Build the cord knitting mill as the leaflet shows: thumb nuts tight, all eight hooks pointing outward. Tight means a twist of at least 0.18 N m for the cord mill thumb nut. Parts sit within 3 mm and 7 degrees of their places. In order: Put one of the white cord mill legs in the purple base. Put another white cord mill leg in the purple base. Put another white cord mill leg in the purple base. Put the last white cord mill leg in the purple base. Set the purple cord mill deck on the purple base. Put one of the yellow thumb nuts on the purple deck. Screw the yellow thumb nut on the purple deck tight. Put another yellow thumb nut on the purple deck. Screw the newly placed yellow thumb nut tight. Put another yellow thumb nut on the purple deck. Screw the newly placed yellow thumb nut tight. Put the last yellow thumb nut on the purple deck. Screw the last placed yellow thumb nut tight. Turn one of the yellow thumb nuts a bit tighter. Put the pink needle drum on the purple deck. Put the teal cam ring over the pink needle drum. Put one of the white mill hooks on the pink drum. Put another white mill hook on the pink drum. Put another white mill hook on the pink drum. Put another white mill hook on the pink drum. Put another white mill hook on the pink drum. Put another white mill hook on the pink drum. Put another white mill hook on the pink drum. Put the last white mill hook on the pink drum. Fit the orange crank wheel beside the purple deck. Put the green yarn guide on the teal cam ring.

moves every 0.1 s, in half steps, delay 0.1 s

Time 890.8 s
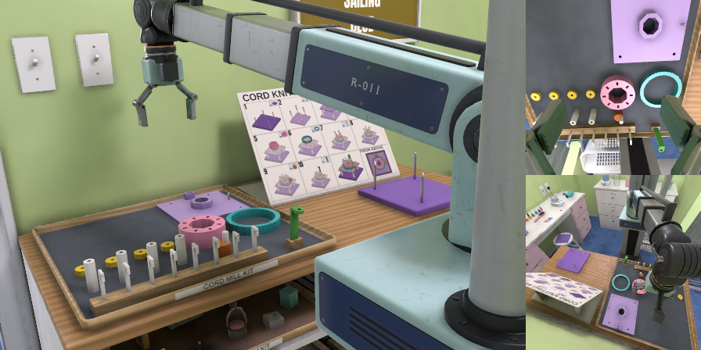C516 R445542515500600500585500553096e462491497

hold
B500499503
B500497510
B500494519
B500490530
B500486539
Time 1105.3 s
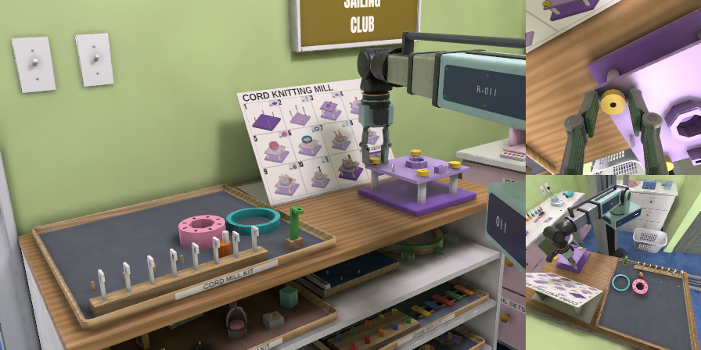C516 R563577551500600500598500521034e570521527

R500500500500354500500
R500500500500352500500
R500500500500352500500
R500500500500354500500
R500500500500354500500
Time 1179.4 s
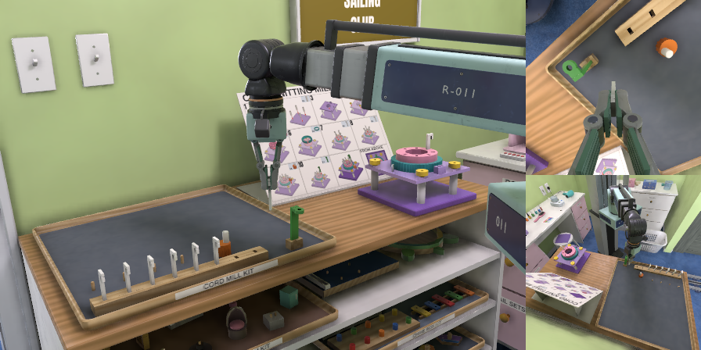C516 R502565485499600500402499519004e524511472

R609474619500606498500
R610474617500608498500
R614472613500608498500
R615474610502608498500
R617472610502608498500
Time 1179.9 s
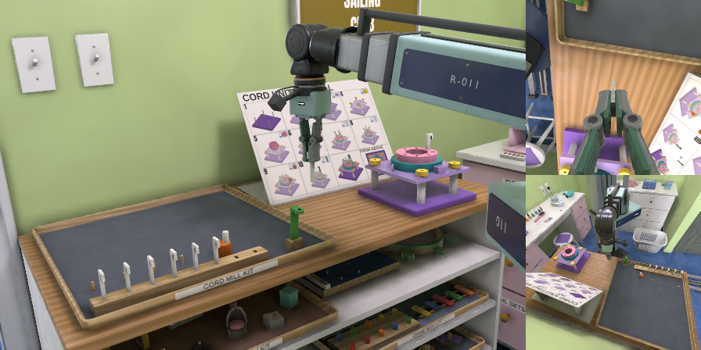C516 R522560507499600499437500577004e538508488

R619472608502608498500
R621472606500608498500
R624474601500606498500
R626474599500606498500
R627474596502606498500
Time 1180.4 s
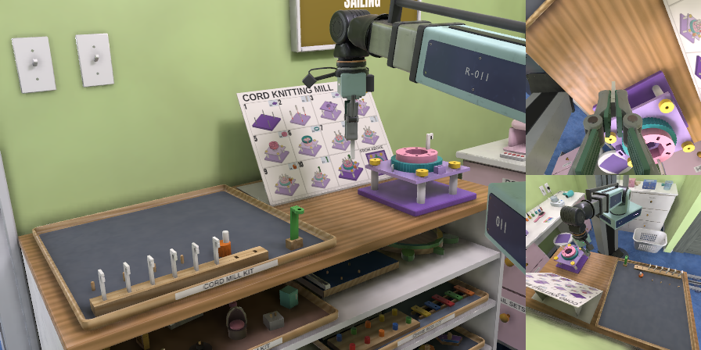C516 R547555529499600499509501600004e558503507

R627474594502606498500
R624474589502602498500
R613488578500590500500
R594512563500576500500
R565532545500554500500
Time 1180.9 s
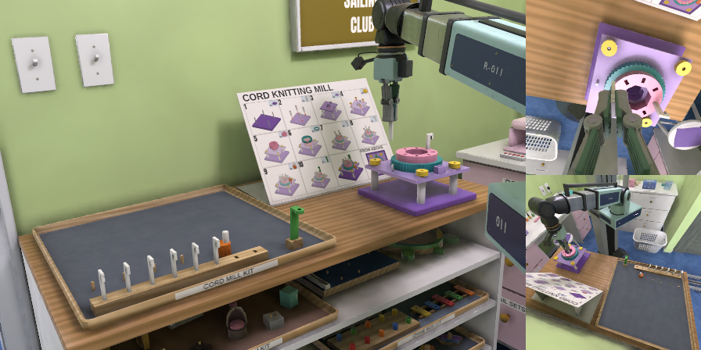C516 R574550549499600500577501564004e582499526

R538544525
R516536510502514498500
R505524503
R500510500
hold
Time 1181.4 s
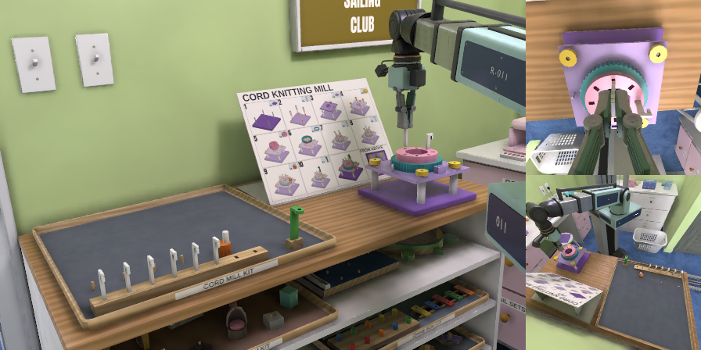C516 R581556553500600500588500548004e585504529

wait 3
R500502500
R500506500
R500510500
R500512500
R498514500
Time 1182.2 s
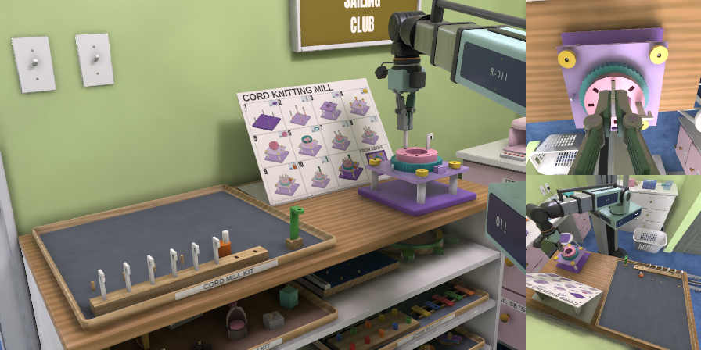C516 R581557553500600500588500548004e585505529

R498514500
R500514500
R500514500
R500514500
R500514500
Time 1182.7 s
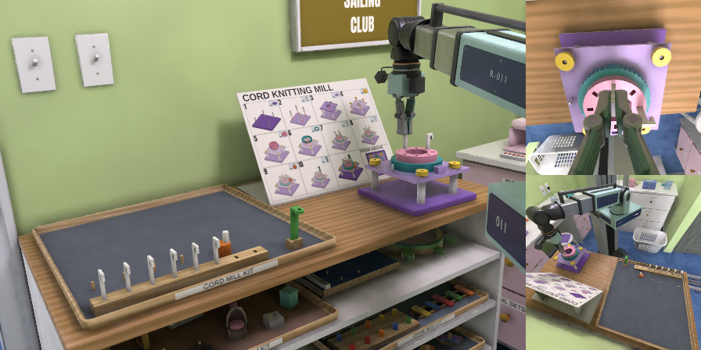C516 R581561553500600500588500548004e585508529

R500514500
R500514500
R500514500
R500514500
R500514500
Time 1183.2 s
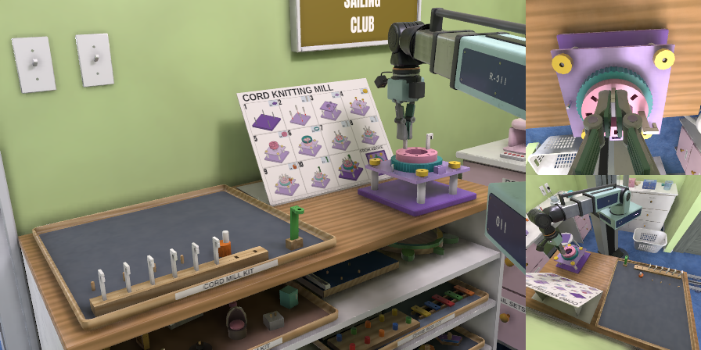C516 R581563553500600500588500548004e585509529

R500510500
R500506500
hold
hold
R500502500500500500510
R500502500500500500507
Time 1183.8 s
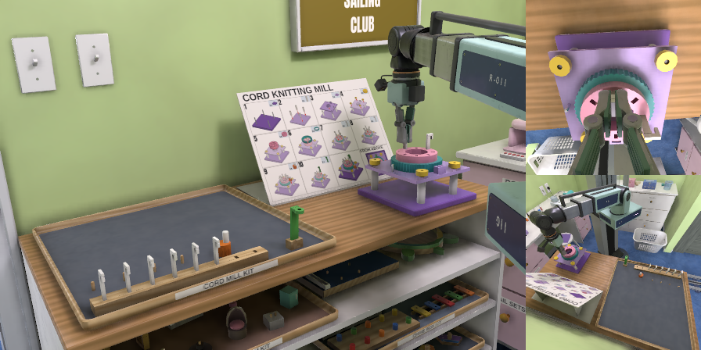C516 R581565553500600500588500548004e585511529

hold
hold
R500488500
R500468500
R495442497
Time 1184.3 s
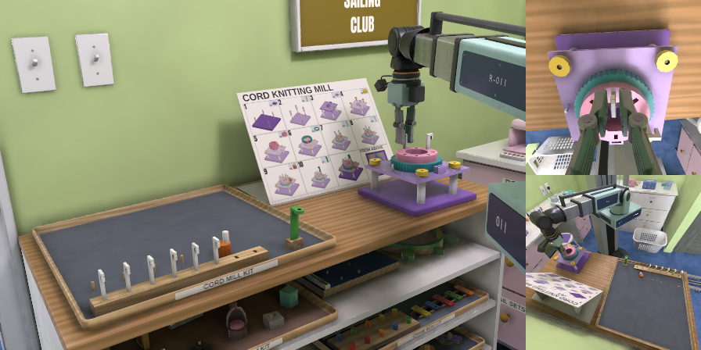C516 R581564553500600500588500548013e585510529

R488420490
R470424472500498500500
R443452446
R416486421
R395510402500498500500
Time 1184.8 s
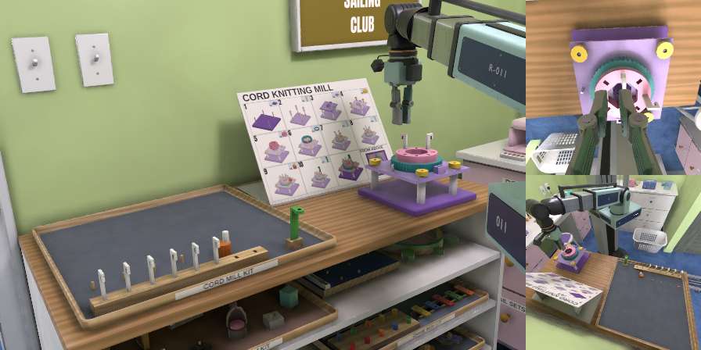C516 R577552550500600500587500549013e582500525

R385520392
R380524386
R378526385498498500500
R378526385
R378526387498496502500
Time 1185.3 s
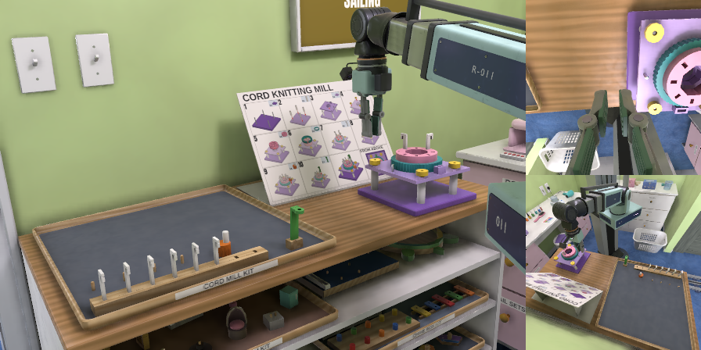C516 R554555528501600501587499549013e563503505

R378526387
R378526387
R376526385500498502500
R376526385
R376526387498498500500
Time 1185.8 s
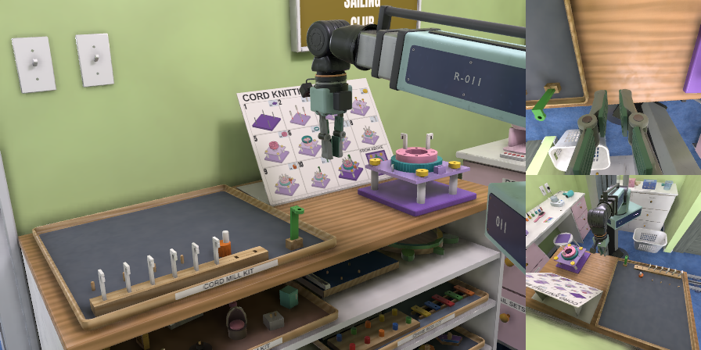C516 R528561505500600501586499551013e543508485

R376526387498498500500
R376526387
R376526385498498502500
R376526385498496502500
R378526389
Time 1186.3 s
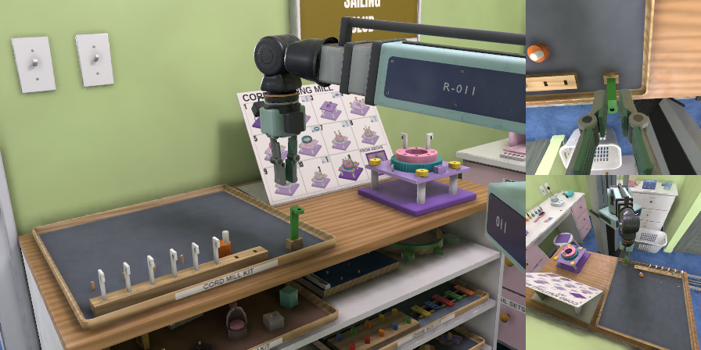C516 R503566481501600501585499552013e522512466

R381526390
R390524399
R402526411
R425530432498498502500
R451536457
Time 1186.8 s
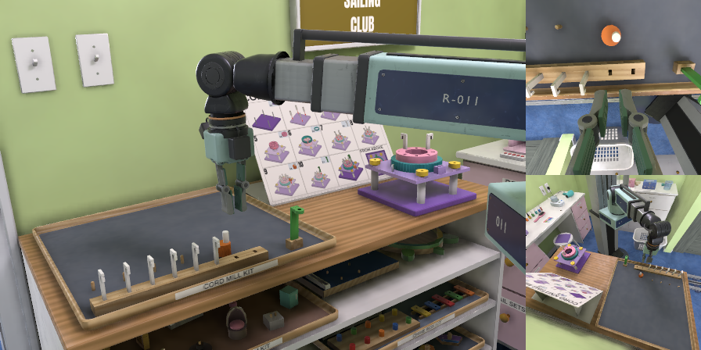C516 R478572458501600500584499554013e499517447

R472532476
R488522490
R495510497500500500500
hold
hold
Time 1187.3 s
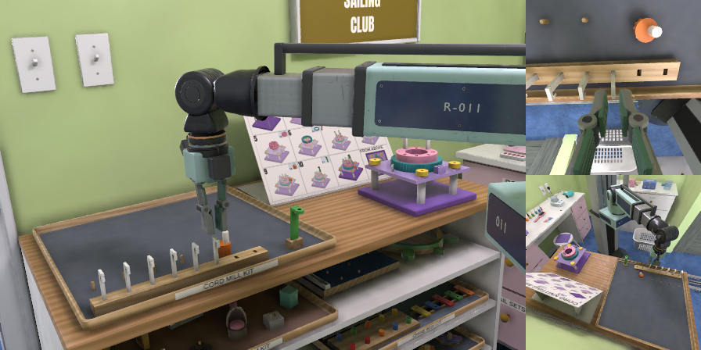C516 R473576453500600500584500554013e496521445

hold
R500518500500504500500
R500536500500506500500
R500550498
R500548498
R500534500
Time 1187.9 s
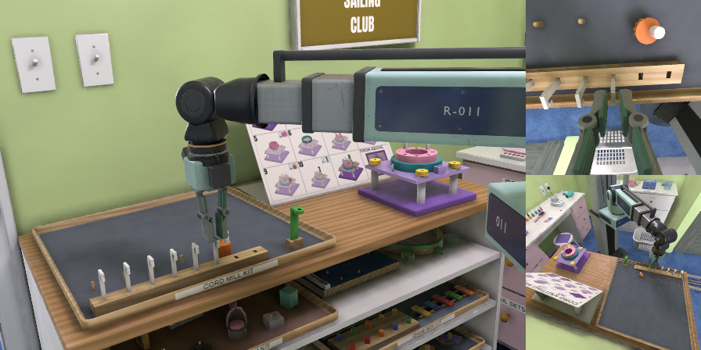C516 R473582453500600500585500552013e496526445

hold
hold
hold
hold
R500500500500500500487
hold
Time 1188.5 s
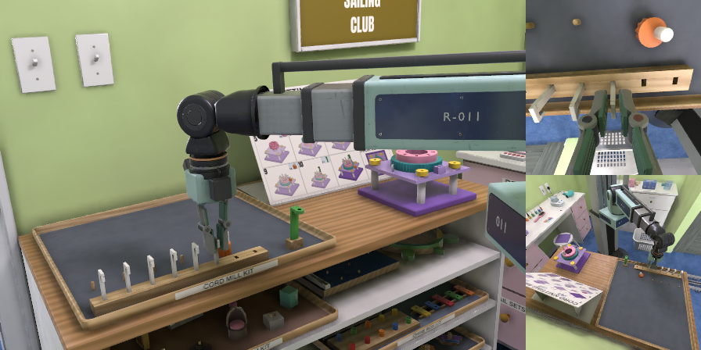C516 R473585454500600500585500552013e496528445

hold
hold
R500488500
R500468500
R505442505
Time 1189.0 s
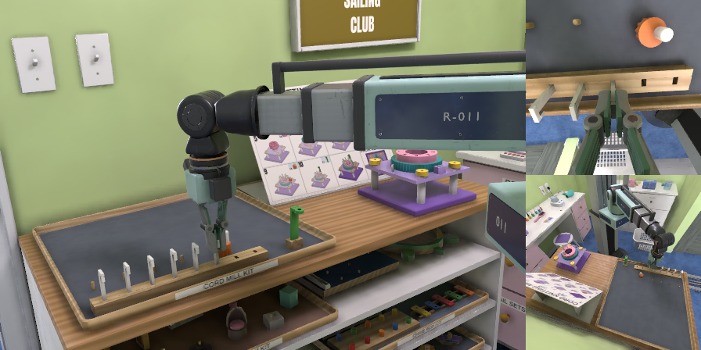C516 R473585454500600500585500552004e496528445

R517420518
R540418539
R568434565
R594454587500502500500
R610466603
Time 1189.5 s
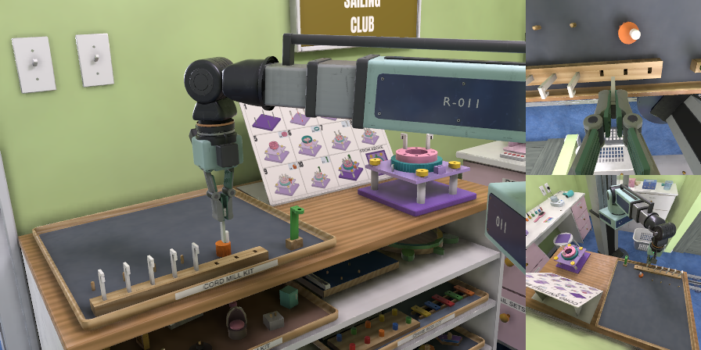C516 R478571459500600500585500552004e501516449

R619472610
R624472611
R627472609
R629472606502502498500
R631470604
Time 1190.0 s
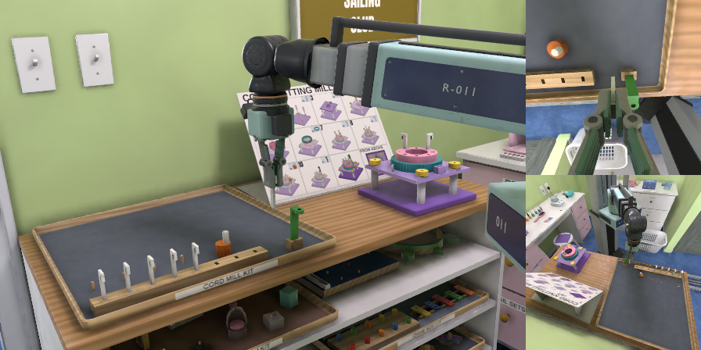C516 R505564483499600499586501551004e527510469

R634470601
R636470599
R638472597
R639472593
R641472590502502498500
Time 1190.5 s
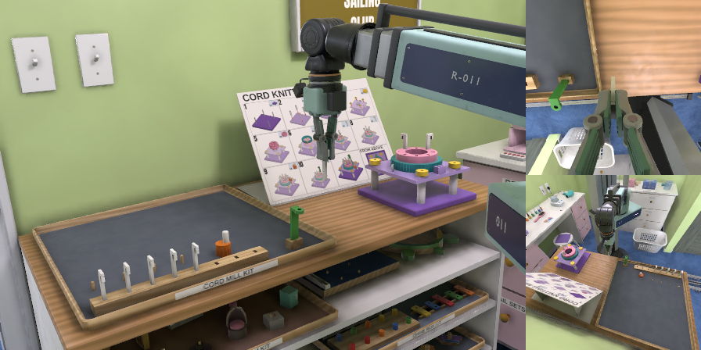C516 R532558503499600500586501551004e550505485

R642470588
R644470588
R644472586500502498500
R646472584
R645472578
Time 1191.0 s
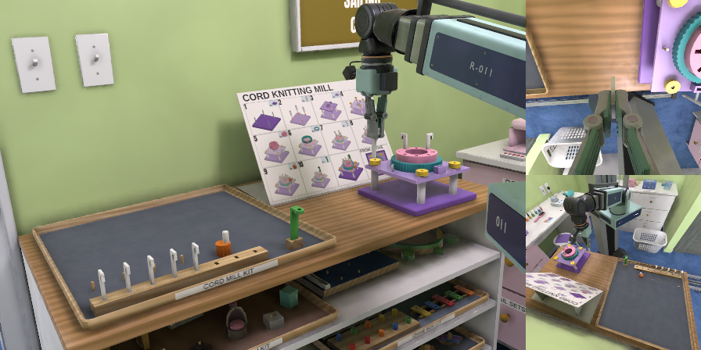C516 R559552519499600500587501550004e568501497

R642472572
R626488562
R602518550
R570542534
R539554520
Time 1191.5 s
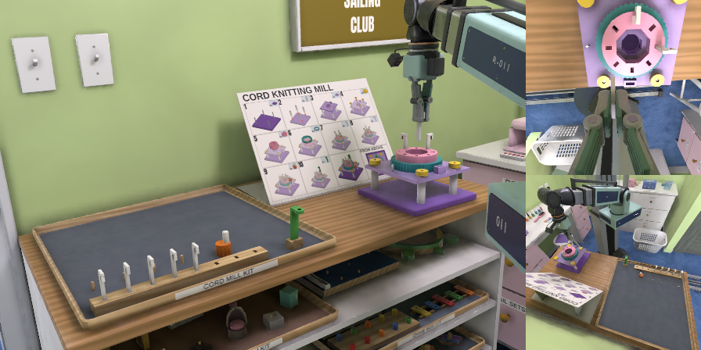C516 R588550534499600500587501549004e592500510

R516544510
R505526503
hold
hold
hold
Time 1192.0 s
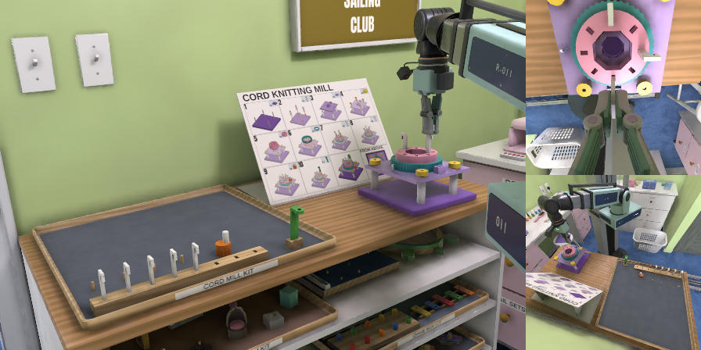C516 R591556535500600500587500549004e594504511

hold
R500502500
R500504500
R500508500
R500510500
R500512500
R500514500
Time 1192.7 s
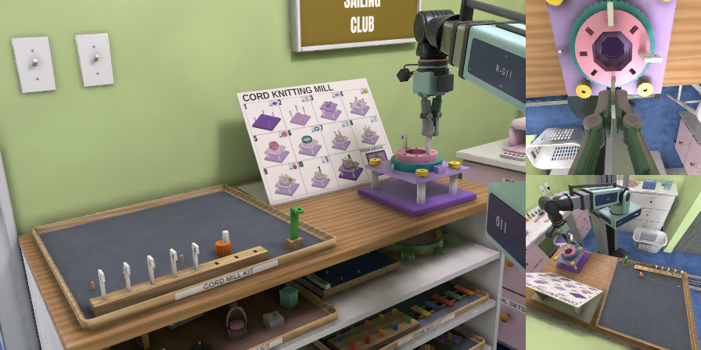C516 R591558535500600500587500549004e594505511

R500514500
R500514500
R500512500
R500514500
R500514500
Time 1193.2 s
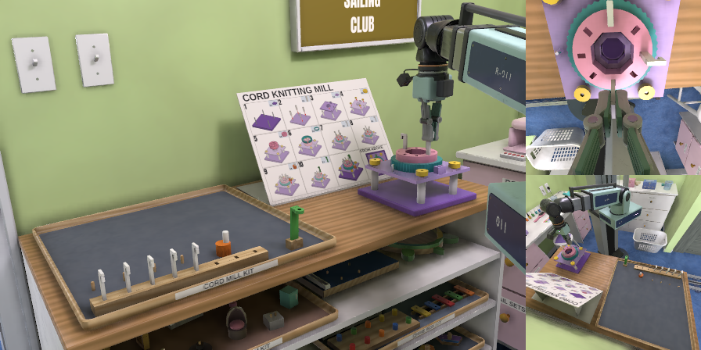C516 R591561535500600500587500549004e594508511

R500514500
R500514500
R500514500
R500514500
R500512500
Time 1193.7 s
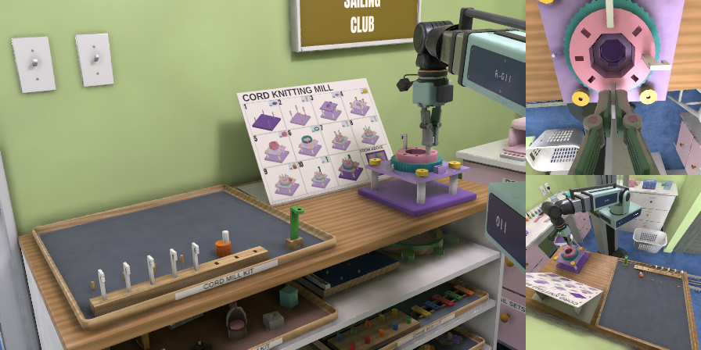C516 R591564535500600500587500549004e594510511

R500510500
hold
hold
R500502500
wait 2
R500502500500502500510
R500502500500502500507
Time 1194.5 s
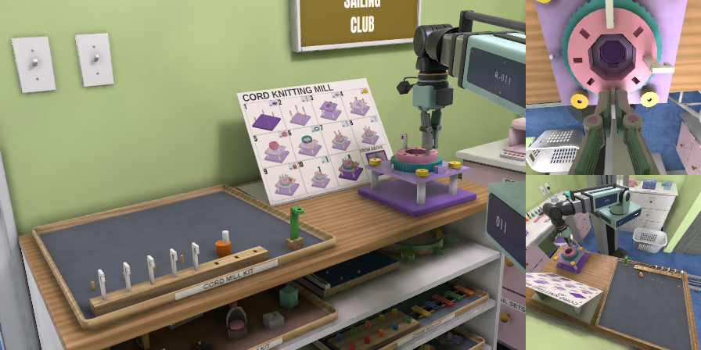C516 R591565535500600500587500549004e594511511

hold
hold
R500488500
R500470500
R498444498
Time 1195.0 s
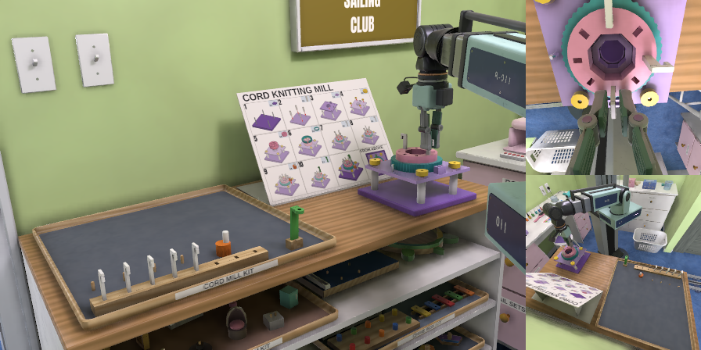C516 R591564535500600500587500549013e594510511

R491422495
R469424484500498500500
R439448471
R406480453
R378506439
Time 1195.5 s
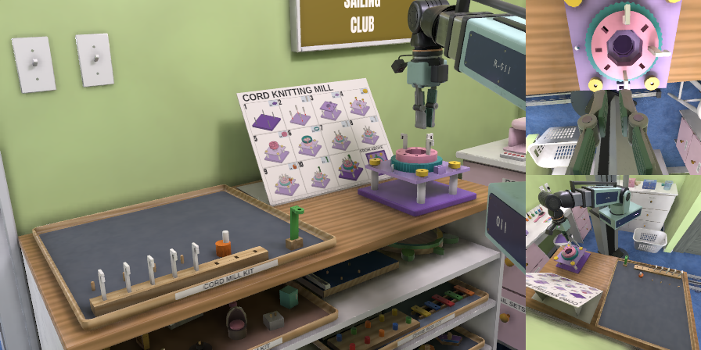C516 R583551532500600500587500549013e587500508

R364518431500498500500
R360522426
R359524422
R359524420500498502500
R358524416
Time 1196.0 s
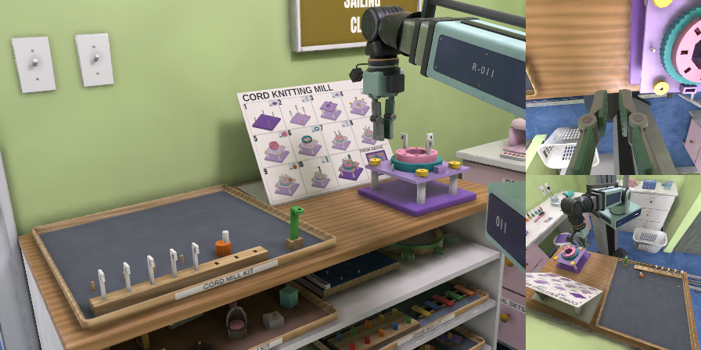C516 R554556517501600501587499550013e564504494

R360524416
R362524411498498502500
R364524411
R365524409498498502500
R365526407
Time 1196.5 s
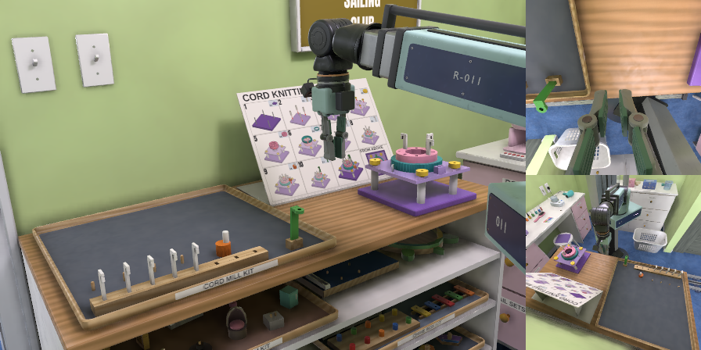C516 R526560499501600500586499551013e542508480

R367526404500498502500
R368524402
R370524400498498502500
R372524398498498500500
R372524398
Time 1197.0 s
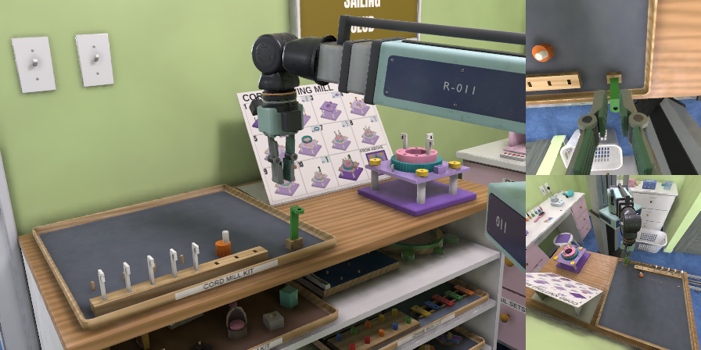C516 R502565481501600501585499552013e524511467

R373526395498498502500
R377526395498498502500
R381524394
R393524403500498502500
R409526414
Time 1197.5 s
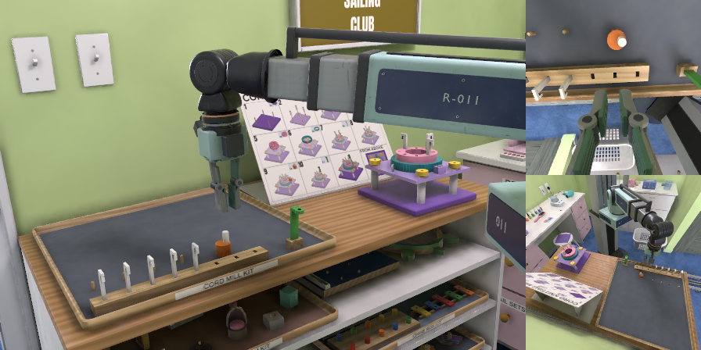C516 R476570459501600500585499553013e501515451

R432530435
R455534458498498500500
R474532477
hold
hold
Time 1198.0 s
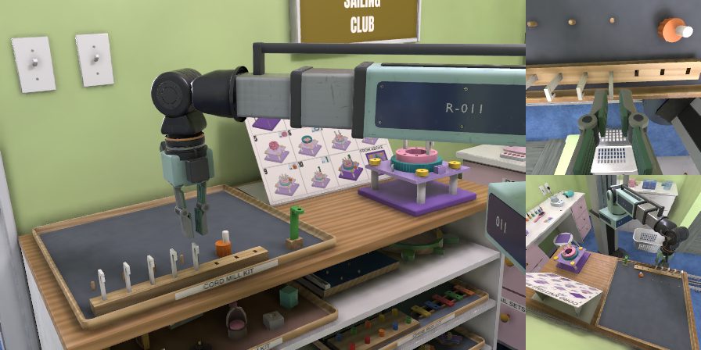C516 R465576449501600500584499554013e488520441

R500502498
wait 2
R500518498500504500500
R500536498500506500500
R500550498500506500500
R500548500
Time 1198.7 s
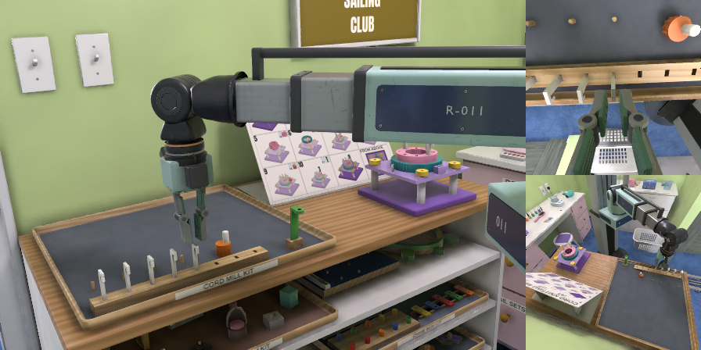C516 R464580448500600500585500553013e488525441

R500532500
hold
hold
hold
R500500500500500500487
hold
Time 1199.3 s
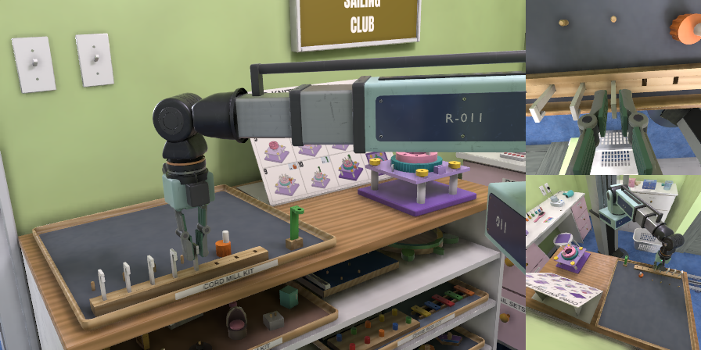C516 R464585448500600500586500552013e488528441

hold
hold
R500498500
R502480500
R502456502500502500500
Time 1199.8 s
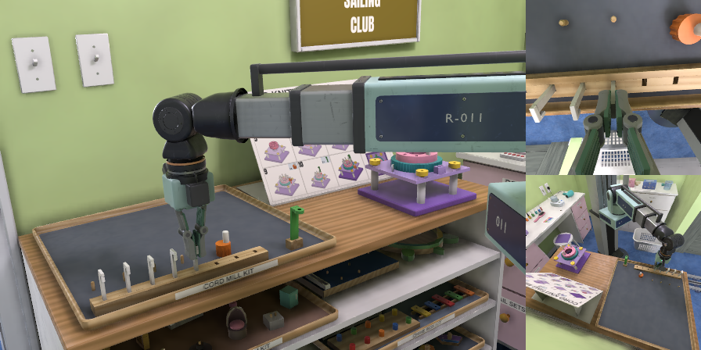C516 R464585448500600500586500552004e488528441

R512428512500506500500
R524416527500512500500
R549426555500522500500
R573446582500534500500
R594464603500544500500
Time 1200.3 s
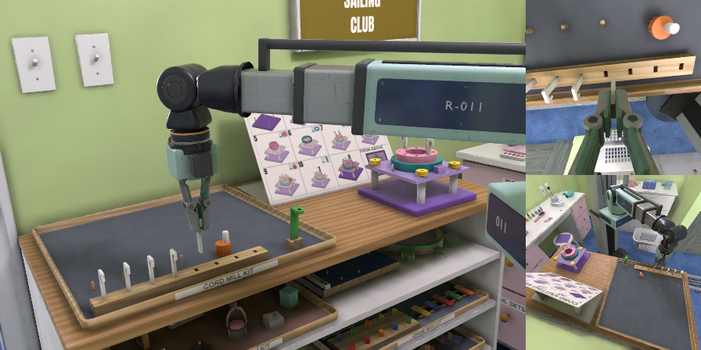C516 R468572452500600500588500547004e491517444

R608470615500550500500
R614474617502552500500
R617474618502552500500
R618474616502552498500
R620474614500552498500
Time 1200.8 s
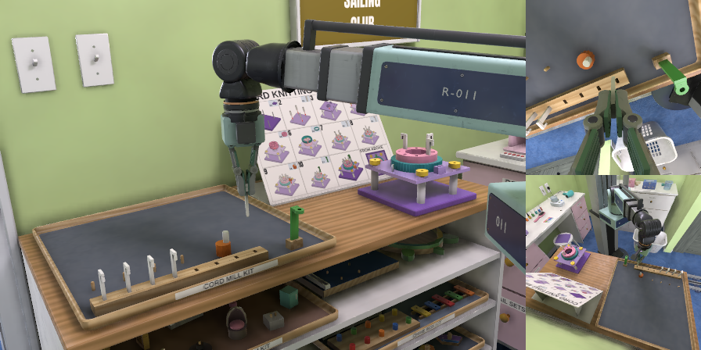C516 R491565477499600500599501511004e515511465

R624474611500552498500
R625472609502554500500
R629472606502554498500
R629472606502554498500
R631472604502552498500
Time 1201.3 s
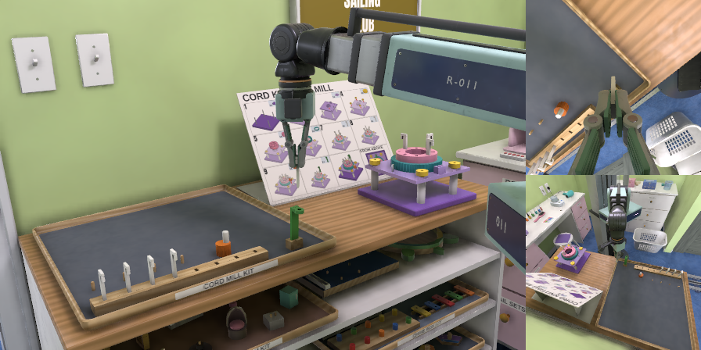C516 R517559499499600500596501473004e536506483

R632472602502552498500
R634474600502552498500
R636474597500552498500
R637474593500552500500
R639472591500552500500
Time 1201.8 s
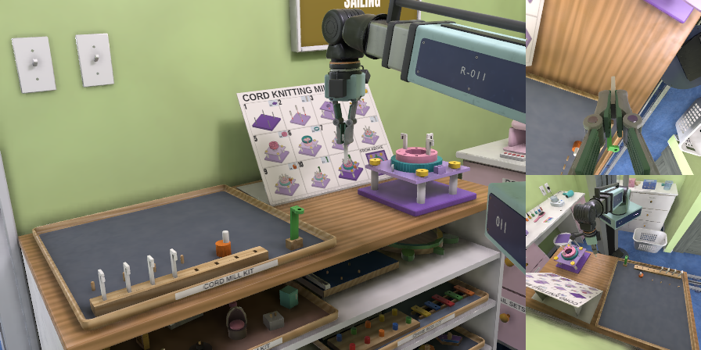C516 R545554520499600500580500440004e559502500

R638474587502552498500
R633478581502550498500
R617498570502542498500
R595520555500534498500
R560538536500522498500
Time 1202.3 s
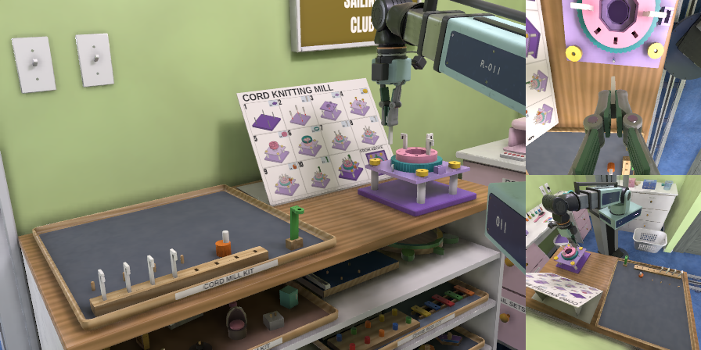C516 R569550535499600500557500418004e576499511

R529542520
R509532507
hold
hold
R500502500
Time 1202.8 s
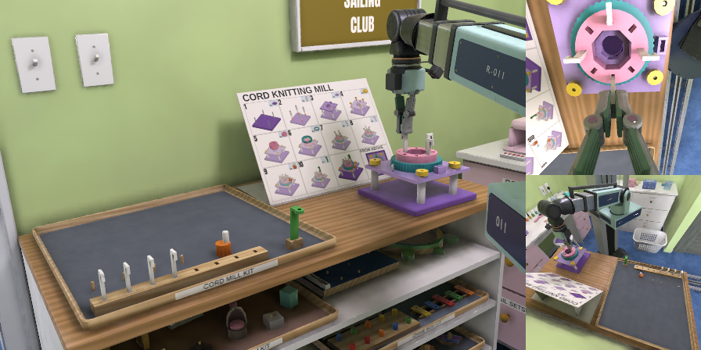C516 R577556539500600500549500413004e582504515

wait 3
R500502500
R498506502
R498510502
R498512500
R500514500
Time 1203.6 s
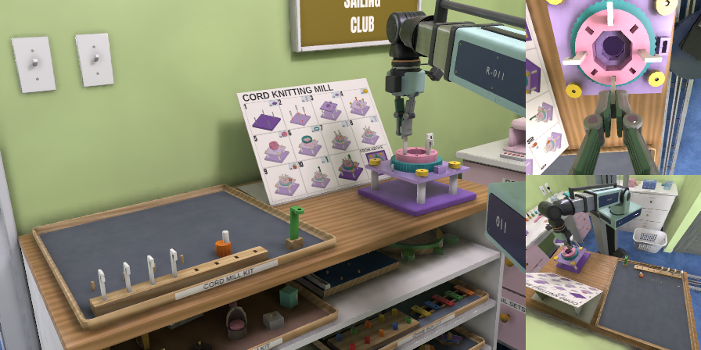C516 R577558539500600500549500413004e582505516

R500514500
R500514500
R500514500
R500514500
R500514500
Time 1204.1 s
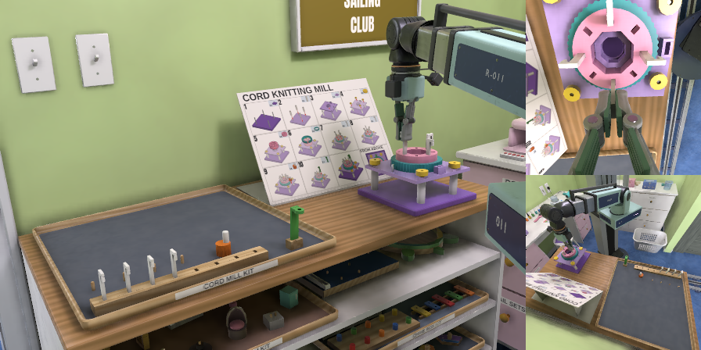C516 R577561539500600500549500413004e582507515

R500514500
R500514500
R500514500
R500512500
R500512500
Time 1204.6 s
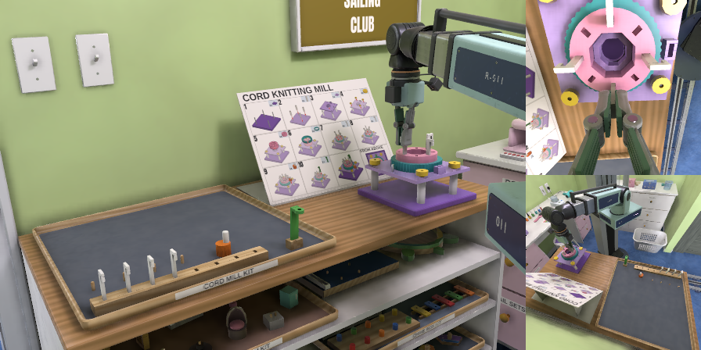C516 R577563539500600500549500413004e582510515

R500510500
R500508500
hold
hold
R500502500500500500510
R500502500500500500507
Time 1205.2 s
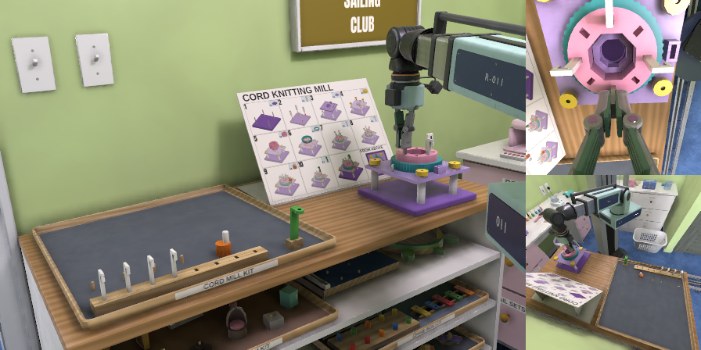C516 R577565539500600500549500413004e582511515

hold
hold
R500496500
R500478500
R500456498
